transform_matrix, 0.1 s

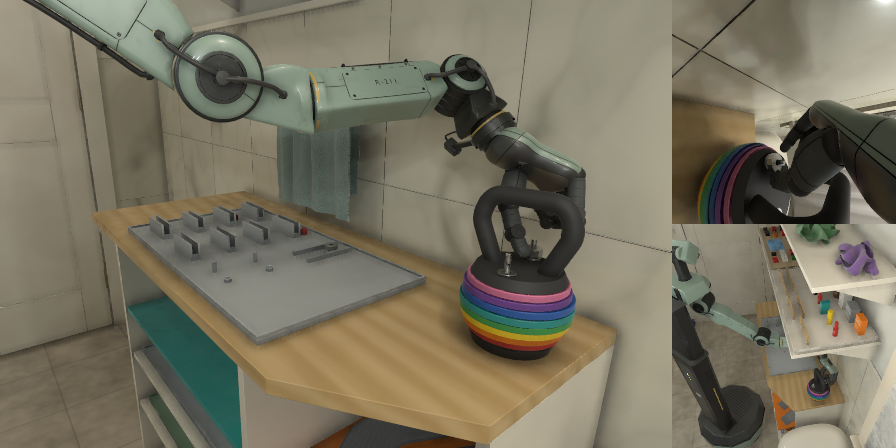R 303 -720 135, -47 -2 -88, 5 -100 0, 20, tips 17 28 149, 20 81 150, 8 52 90, -13 48 80. Base. Camera -331 -515 345, 95 13 -29, 14 -99 1
matrix: 0.884 0.046 -0.466 0.303 0.042 -0.999 -0.019 -0.720 -0.467 -0.003 -0.885 0.135; gripper: 0.020; thumb: 0.017 0.028 0.149; index: 0.020 0.081 0.150; middle: 0.008 0.052 0.090; ring: -0.013 0.048 0.080
base: 0.000 0.000 0.000

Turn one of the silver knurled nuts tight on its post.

matrix: 0.884 0.050 -0.465 0.332 0.042 -0.999 -0.027 -0.708 -0.466 0.004 -0.885 0.135; gripper: 0.017; thumb: 0.020 0.031 0.149; index: 0.020 0.080 0.150; middle: 0.007 0.052 0.090
base: 0.000 0.000 0.001
